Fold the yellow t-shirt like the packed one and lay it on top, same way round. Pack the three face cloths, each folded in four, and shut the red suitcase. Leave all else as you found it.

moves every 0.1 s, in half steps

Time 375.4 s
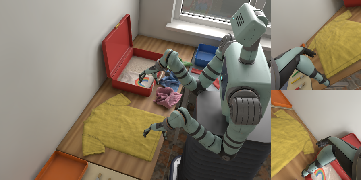C541 R528733533500600500402500518081t513490603i518589604m503590605e601742535 L535755455500600500598500482080t513510603i518411604m503410605e618749433

R502498500 L502498500
B503504497
B509514489
B517527479
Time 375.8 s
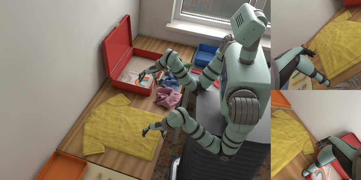C541 R527733534500600499402500520081t513490603i518589604m503590605e599742534 L532754455500600499598500480080t513510603i518411604m503410605e615749431

B525537471
B529542467
B530543466
R501498504 B527540469
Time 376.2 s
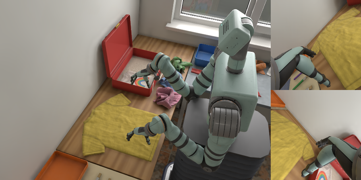C541 R515733526501600500405500530081t513490603i518589604m503590605e589742522 L512755448501600500595500470080t513510603i518411604m503410605e595749418

B521531475
B513519484
hold
hold
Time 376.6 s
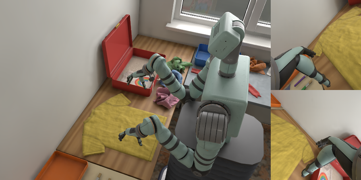C541 R511733525500600500406500534081t513490603i518589604m503590605e584743516 L505755447500600500594500466080t513510603i518411604m503410605e584749412

hold
hold
hold
hold
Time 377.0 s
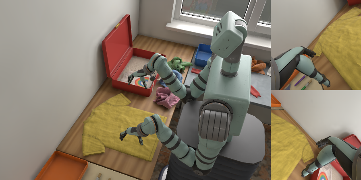C541 R512733526500600500406500534081t513490603i518589604m503590605e584742516 L506755447500600500594500466080t513510603i518411604m503410605e584749412

hold
hold
R500496506500496500500t500501500i500499500m500499500 L512494511500508500500t500499500i500501500m500501500e493502485
R491498511500490500500t500502501i500498501m500497500e496498535 L519492521500516500500t500498501i500502501m500503500e484504469
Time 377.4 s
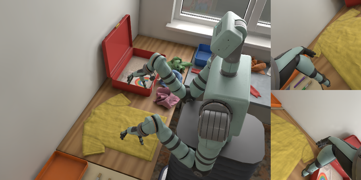C541 R511733527500600500405500532081t513490603i518588605m503589605e583742516 L507754449500600500593500462080t513510603i518412604m503411605e583749411

R484500517500484500500t500506501i500497501m500498500e495496560 L526492532500524500500t500496501i500503501m500502500e475504460
R482502522500478500500t500503501i500497501m500498500e497494572 L534490542500530500500i500504501m500502500e467504454
R480502525501476502500m500498500e499490578 L537488545500534500500t500495501e459500454
R480502525499478503500t500501500i500498500m500497500e502484581 L539490546502534499500t500491502i500505501m500502500e452498458
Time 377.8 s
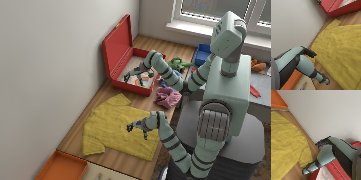C541 R506734532500600501401500516080t513494604i518585606m503586605e583741531 L514753458499600499582500442078t513505605i518416606m503413605e576750401

R482504524498478501500t500503501i500499500m500499500e503480577 L540490548502534499500t500497500i500502500m500505500e445494463
R482506524500478500500t500510501i500495501m500498500e501482558 L538490547502534499500t500494501i500504501m500503500e441492472
R480506525500478500500t500502500i500497500m500496500 L538490547502534499500t500502499i500500499e453494491
R480506525498478501500t500507501i500495501m500497500 L538492547501534497500t500498499i500503499m500505500e470496511
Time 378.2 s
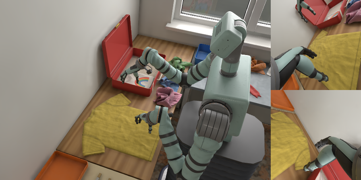C541 R502736537501600500400501499070t513500605i518581606m503583605e582737544 L522752468499600500564500423070t513501605i518419606m504417605e565748396

R482506524499478503500t500497499i500501499 L538492549501534497500e469496514
R483506526501478502500t500501499i500498499m500495500 L539492551500534500500t500497500i500504500m500505500e462494514
R483508526501478502500t500504500i500497500m500497500 L538494549500534500500t500496500m500501500
R482508524500476500500t500499499i500499500m500498500 L538496549502534499500t500489501i500508501m500504500e462492518
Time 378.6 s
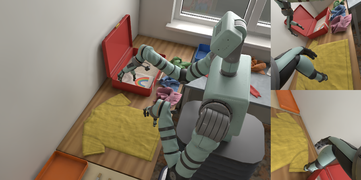C541 R498739543500600500402500481064t513502605i518578606m504579605e582734550 L531751480499600499542500409062t513498605i518423605m504421605e558747400

R482508524500476500500t500501500i500499500 L536496550502534499500t500498500i500502500m500502500e458490521
R483510526501478502500t500506500i500495500m500497500 L536496550502534499500t500497500i500504500m500505500e453488525
R484510524501478502500t500501500i500499500m500498500 L537496551502534499500m500505500e448482527
R484512524500478500500t500503500i500496500m500495500 L537498551500534500500t500497500i500504500m500505500e441476527
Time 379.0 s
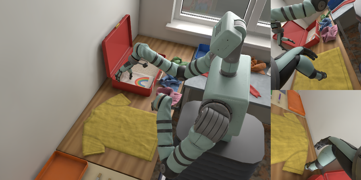C541 R493742549500600500407500464060t513504605i518576606m504577605e579731553 L539751491499600499517500401053t513493605i518428606m504427605e548745405

R485514526500478500500t500502500i500497500m500495500 L537496551499534498500i500504500m500505500e441472533
R485514526500478500500m500495500 L537498551501534497500t500496500i500502500m500502500e442470537
R485516526500478500500t500503500i500496500m500495500 L537496553502534499500t500486498i500509499m500505499e446468542
R483516526501478502500t500503500m500495500 L537496553502534499500t500498500i500504500m500504500e445462546
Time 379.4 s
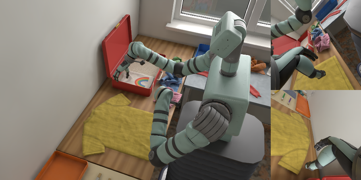C541 R489746555500600499414500448052t513506605i518571606m504571605e575726555 L547751503499600499491499400040t513485604i518434605m504431605e536738414

R485518526501478502500i500496500m500496500 L537496553501534497500t500497500i500504500m500505500e444454549
R487518525502478499500t500503500i500496500m500496500 L535496552502532499500t499500500i500502500m500504500e460458552
R489512520502482499500t500503500 L528496542502526499500t500496500i500503500m500501500
R493508513501488502500t500503500 L521496529502520499500t501488498i500508499m500503500
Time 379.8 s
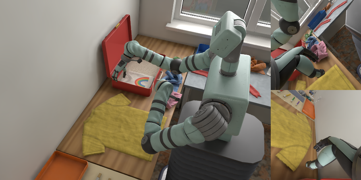C541 R486750561500600500423500436045t513510605i518567606m504567605e571721557 L553751514499600499469499405034t513484604i518438605m504435605e527730424

R497502505i500498500m500499500 L513496515t500499500i500502500m500501500
Rt500508499i500494499m500497499 Li500499500m500502500
Rt500501500i500499500m499500500
Ri500501500m500501500
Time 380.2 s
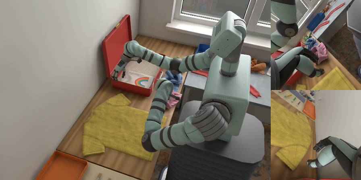C541 R486751561500600500424499435038t513514605i517564605m503566605e570721557 L554751515499600500467500406032t513483604i518438605m504437605e528729427

Li500499500
Rt500499500 Lt500501500
L501496497500502500500
R503494495 L501494497
hold
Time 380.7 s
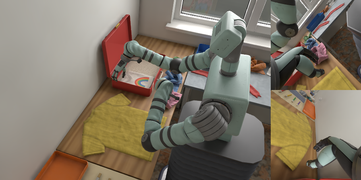C541 R486750561500600500424499435042t513512605i518566605m504567605e570721557 L554750515499600500466500406033t513484604i518438605m504437605e527729427

hold
hold
R501500497 L501502497e494500500
R501512497e500510513 L501512497e477500499
R501530497499500498500e501524523 L501528497499500498500e463506501
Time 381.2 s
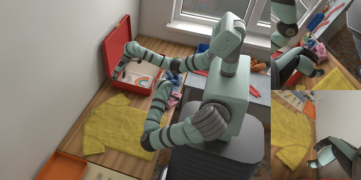C541 R486752561500600500424499435042t513512605i518566605m504567605e570722558 L554752515499600500466500406033t513484604i518438605m504437605e525729427

R500544500e501536525 L499540498e461518504
R500552500e503544524 L499550498e466526504
R502546499e503544522 L501548497e470528505
R503536497e500542521 L501538497e473530506
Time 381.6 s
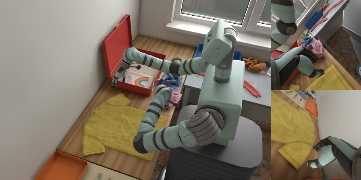C541 R486764561501600499424500435042t513512605i518566605m504567605e572731563 L554763515500600499466500406033t513484604i518438605m504437605e518734428

R503534497e500540519 L501532497e475532508
R501532497500500500500e498540520 L501532497e475532508
R501534497e498538521 L501536497e476532510
R501534497e499538523 L501536497e476532510
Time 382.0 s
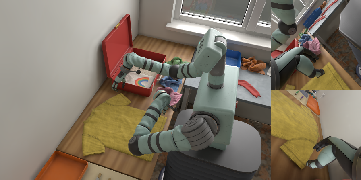C541 R486773561501600500424500435042t513512605i518566605m504567605e573741568 L554772515500600500466500406033t513484604i518438605m504437605e513742429

R502530499e499534525 L501532497e474532512
R501526497e499532530 L501530497e471528513
R501518497e498526534 L501522497e466522519
R501504497501500502500e499510532 Le470506518
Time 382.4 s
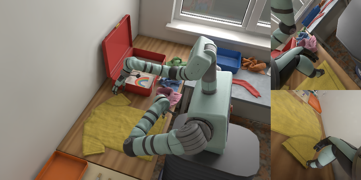C541 R486779561501600500424500435042t513512605i518566605m504567605e573748575 L554779515500600500466500406033t513484604i518438605m504437605e506748433

Re499496517 L502498499501500502500
hold
R503496497
hold
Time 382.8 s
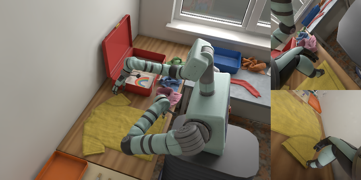C541 R486779561500600500424500435042t513512605i518566605m504567605e574747578 L554779515499600500466500406033t513484604i518438605m504437605e505747434

hold
R501504497 L499504498
R501512497 L501510496
R501516497 L501514496
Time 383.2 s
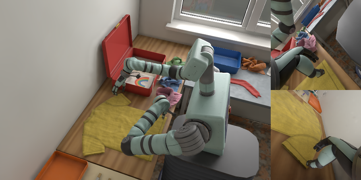C541 R486780561500600500424500435042t513512605i518566605m504567605e574748577 L554780515499600500466500406033t513484604i518438605m504437605e505748434

R503516497500498500500 L501516497501498497500
R503516497 L501516497
R501516497 L501516496500500500500
R501512497 L501512496
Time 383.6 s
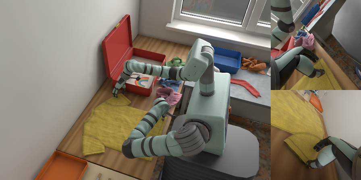C541 R486784561500600500424500435042t513512605i518566605m504567605e574750576 L554784514500600500467500406033t513484604i518438605m504437605e506751432

R501504497
hold
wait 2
R501498497
R501500497 L500500500
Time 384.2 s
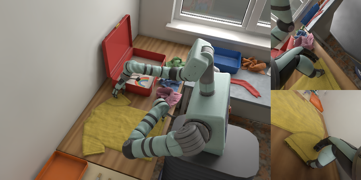C541 R486785561500600500424500435042t513512605i518566605m504567605e574750576 L554785514500600500467500406033t513484604i518438605m504437605e506751431

hold
L501498497
R501498497 L501498497
R501500497 L501500497
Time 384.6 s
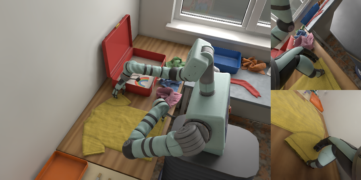C541 R486786561500600500424500435042t513512605i518566605m504567605e574750575 L554786514500600500467500406033t513484604i518438605m504437605e507751431

hold
R501498497 L501500497
R501500497 L501500497
hold
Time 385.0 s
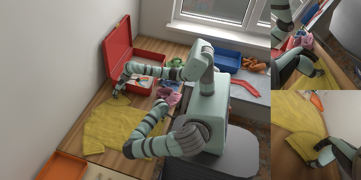C541 R486786560500600500424500435042t513512605i517566605m504567605e574751575 L554786514500600500467500406033t513484604i518438605m504437605e507751431

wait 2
L501500497
R502500499
hold
R501500497m500499500 L502500499
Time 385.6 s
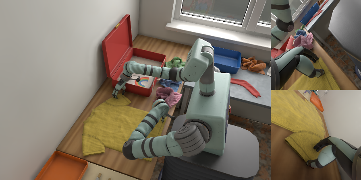C541 R486787561500600500424500435042t513512605i518566605m504567605e574751575 L554786514500600500467500406033t513484604i518438605m504437605e507752431

hold
Rt500499499
Ri501501499 L501500497
Ri501501500
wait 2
R502500499t500500501 Li500499500
Rt500502501i500498500m500498500
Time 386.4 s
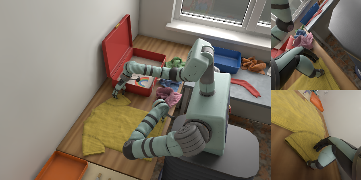C541 R486787561500600500424500435042t513512604i518567605m504567605e574751575 L554787514500600500467500406034t512484604i518438605m504438605e507752431

R499500496t500509500i499495500 L499502496t501493499i500504499m500502500
Rt501518497i499488498m500494499 L498500494t501484497i500510498m500505499
R496500495t502529492i499481496m500490498 L500500494t502475493i500517496m500508498
R496500495t503529490i500480494m500488497 L500500494t503472489i499519494m500510497
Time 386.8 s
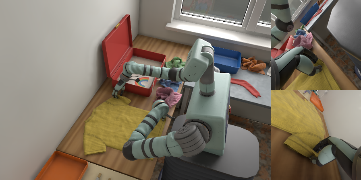C541 R485787560500600500424500435011t514532601i517552603m504559604e573751575 L554787514500600500467500406008t514467601i518450603m504443604e507752430

R498500494t502519493i500485496m500490498 Lt503479491i499514495m500509497
R498498494t501507498i500493498m500493499 L500498494t501489496i500509498m500506499
R498496494t500503500i500494499m500497501 L500500494t501490497i500509498m500504500
R496498495t500501500i500495499 L500500494i500510497
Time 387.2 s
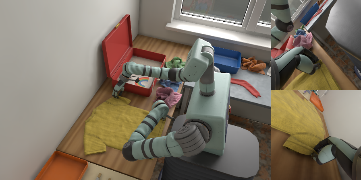C541 R484787559500600500424500435001t514537600i518550603m504551603e573751574 L554787513500600500467500406001t514463600i517451603m504449603e507752429

R496500495t499500501i500496500 L500502494i500510497m500504500
R496500495t500501500i499495499m500498500 L498502494t501492498i500509498
R496500495 L498502494t501493498
R496500495t500507498i499494498m500497500 L500502492t501489496i499511496m500505499
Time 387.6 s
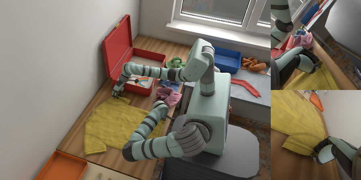C541 R484787558500600500424500435001t514535601i517548603m504550603e572751574 L553787512501600500467501406000t514464602i518451604m504450604e506752429

R496500495t501513495i500490496m500496499 L498502492i499512495m500506498
R496500495t502517492i500487494m500495498 L498502492t501485493i499514494m500507498
R496500493t502520490i500484493m500494497 Lt502483492i499516494
Rt502520490m500493497 L498502494t502481490i499518493m500507497
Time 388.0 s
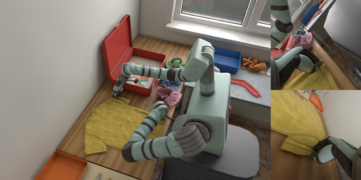C541 R483787558500600500424500435000t514537601i522547603m503548603e571751573 L553787511501600500467501406000t514463602i517451605m503452604e506752428

R499502496t502520490 Lt503479488i499519491m501508496
Rt503520490i493487495m501493498 L499502496t503478488i499520491m501509496
Lt503477488
Rt503520489m501492497
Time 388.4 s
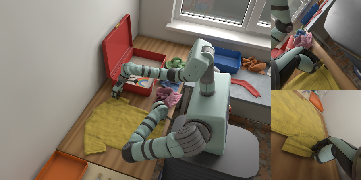C541 R482787557500600500424500435000t513538601i522545604m504548604e571751573 L553787511501600500467501406000t515464602i519451605m504453604e506752427

Rt504521489i494485493m500491497 L501500497
Lt502476487i498521490m500509496
Ri495484492m500490496
Rt504522488
Ri496483492 L499502498
Ri497482491
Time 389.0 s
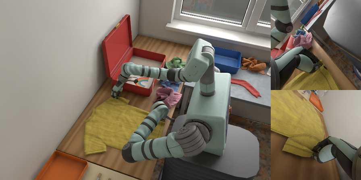C541 R482787557500600500424500435000t510538602i519546605m502547604e571751573 L553787511501600500467500406000t513464602i517451605m504453605e506752427

R499500498m502490496
R499490496501500497500 L499496498500500500500
R498478494 L499490498502500499500
R498460488504502499500t506523487 L499482496504500499500
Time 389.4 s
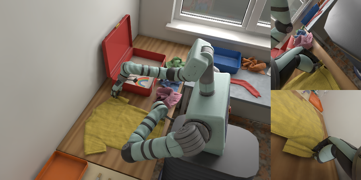C541 R482784557501600500424501435000t510538602i518546605m502548605e570750574 L553786511501600501467501406000t513464602i517451605m504453605e506752427

R496448480506500498500m502489495 L500476494506500498500
R495448478506500498500 L500476492506500500500
R493454477504500499500 L500478492506500500500
R492462473504500499500i498481490 L497480490508500498500
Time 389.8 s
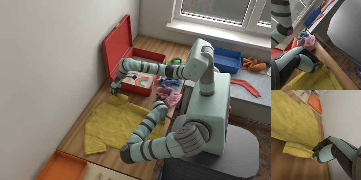C541 R480774552502600504424504435000t510538602i518546605m503548605e567745575 L552781510502600506467506406000t513464602i517451605m504453604e504751425

R491464469506500498500 L498482488507500496500
R491466463508500498500 L498482486508500498500
R488468460506500498500 L497482484510500497500
R486468456506500498500 L497484482510500497500
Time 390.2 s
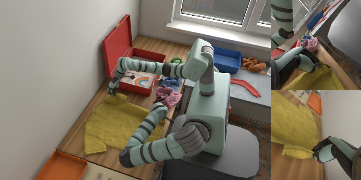C541 R478767545504600509424509435000t510538602i519545605m503548605e561741574 L551778507504599512467513406000t513464602i517451605m504453604e504751420

R486470454508500498500 L497486482510500497500
R485476452508500498500 L494486481511500496500
R485480450505500496500 L494488481511500496500
R485486452506500498500 L496492480510500497500
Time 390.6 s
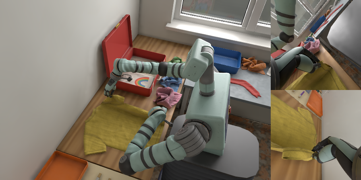C541 R474763534506599514424514436000t510538602i519545605m503548605e554737570 L550775503507598520468522408000t513463602i517451605m504453604e504752412

R486492454508500498500 L497496482509500495500
R486500454508500498500 L495500483509500495500
R485506452508500498500 L497502482511500496500
R485512452508500498500e470504457 L497502482511500496500
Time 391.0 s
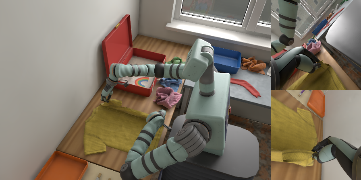C541 R470764524508598521425520437000t510538602i519545605m503548605e547735564 L549775500510595528469530410000t513463602i517451605m504453604e506754403

R487516452510500497500 L495504483510500497500
R488520454510500497500 L497506484511500496500
R486522456508500498500 L498508486511500496500
R488524460508500498500 L498508486510500497500
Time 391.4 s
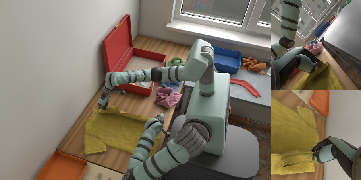C541 R467769515511596527425526439000t510538602i519545605m503548605e541736554 L548777497512593536469538413000t513463602i517451605m504453605e508755394

R491526465508500500500 L498508486510500497500
R492530469506500500500 L496512489510500497500
R493532471506500498500 L499516490510500497500
R494538475506498498500 L499518490510500497500
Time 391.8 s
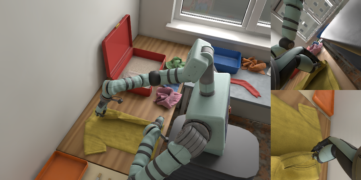C541 R465777508512594532426530440000t510538602i519545605m503548605e538737546 L547781494515589543471545416000t513463602i517451605m504453605e511756388

R493538479506498498500 L499518490509500495500
R497532484506500498500 L500516492508500498500
R499522490 L501512496506500498500
R501510496 L501504497
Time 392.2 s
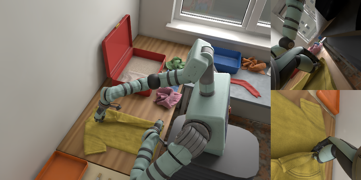C541 R464784505513593535426533441000t510538602i519545605m503548605e537738541 L546784493517586547472550418000t513463602i516451605m504453605e513755384

R504500499501500502500
hold
R503496501 L503498501
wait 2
L503498503
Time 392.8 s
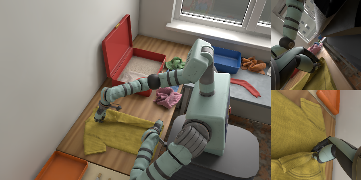C541 R464784505513593535426533441000t510538602i519545605m503548605e537738541 L546784493517587547472550418000t513463602i516451605m504453605e513755383

R503496501
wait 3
Rt505520490i497484492m501490495 Lt502481491i500518492m500507497
Rt504509497i498491497m501494498 Lt502485494i500515494m500505498
Rt502495502i498501500m501500499 L504496499t501488495i500513495
R501496497t502493503i498503501m500499500 L503496497t500495499i500508498m500502499
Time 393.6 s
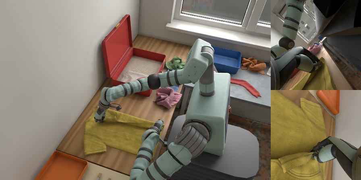C541 R464784505513593535426533441000t510537602i519546605m503548606e537738541 L546784493517587547472550418000t514463603i517451606m503453605e513755384

R501496496t503487502i498507500m500505499 L501496496t499507501i501499499m500496500
R500496494t503491502m500503500 L501496496t499508502i500499500m500497500
R500494494t501492500i500506500m500506500 L500494494498500501500t499512501i500494499m500494500
R500492494496500501500t500498500i500502500m500502500 L500492492494500502500t499508501i500496500m500496500
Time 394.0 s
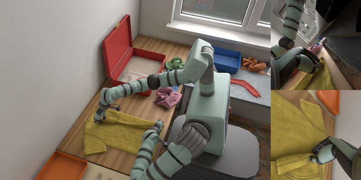C541 R463783503513593535426533441013t513526605i517552605m503551605e537738540 L546784492517587547472550418009t513471604i518450605m503449605e513754382

R499488490492500502500t499496499i500505500m500505500 L496488489491500505500t500507500i500494500m500495500
R496482489490500503500t499499500i500502500m500502500 L491484486487500506500t500502500i500497500
R496476489489500504500t500495500i500505500m500506500 L492478488485500505500t500505500i500495500m500495500
R498472492487500504500t500498500i500502500m500503500 L493472492483500505500t500502500i500497500m500497500
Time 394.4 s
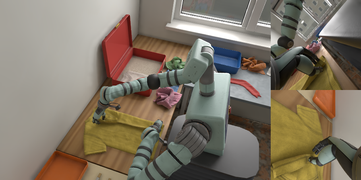C541 R462780501511595529426527439020t513523604i517556605m503556605e536737540 L544781489514591539470541414020t512477604i518444605m503444605e509751382

R498470501485500507500t500494500i500506500m500506500 L496470499479502507500t500505500i500495500m500495500
R499466509483500507500t500498500i500502500m500502500 L498466507473502508500t500502500i500498500m500498500
R500468513483500505500t500495500i500504500m500504500 L499468511474500510500t500505500i500496500m500495500
R502474514487500504500 L501474510480500508500e470476551
